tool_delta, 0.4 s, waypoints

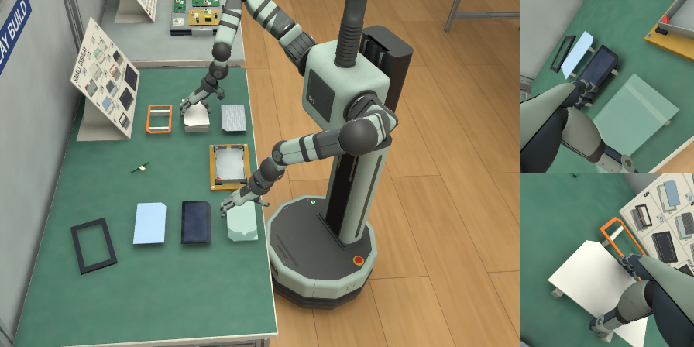R -177 1156 1417, 14 99 1, -99 14 -9, 81, tips 0 10 105, 18 108 92, 2 108 94, -11 109 90. L 0 1141 948, 14 99 2, 99 -14 8, 81, tips 13 28 91, 18 -107 92, 3 -108 93, -11 -108 90. Base. Camera 2004, 3 72 69, 100 -4 0

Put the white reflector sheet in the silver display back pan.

R550477502500500502490t501507500i500497502m500499500r500497502 L500497518500500500500t500489506i500507504m500504502r500501501 B500500500
